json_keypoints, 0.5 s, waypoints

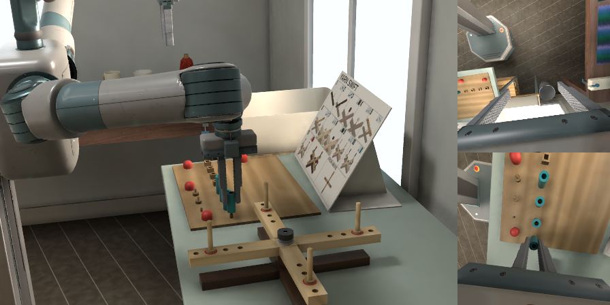R 495 -173 61, 0 0 -100, 100 1 0, 21. L 425 542 345, 0 0 -100, 0 100 0, 128. Base. Camera 267 -1494 673, 16 93 -34, 98 -18 -4
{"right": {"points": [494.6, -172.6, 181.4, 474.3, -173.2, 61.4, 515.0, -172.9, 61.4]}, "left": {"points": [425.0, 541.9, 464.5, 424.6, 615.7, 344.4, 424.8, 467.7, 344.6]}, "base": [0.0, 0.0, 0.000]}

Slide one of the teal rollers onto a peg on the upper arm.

{"right": {"points": [528.9, -216.3, 293.1, 513.8, -216.8, 173.1, 544.2, -216.5, 173.1]}, "left": {"points": [424.5, 541.8, 464.6, 424.3, 615.7, 344.6, 424.5, 467.7, 344.7]}, "base": [0.0, -0.2, 0.000]}
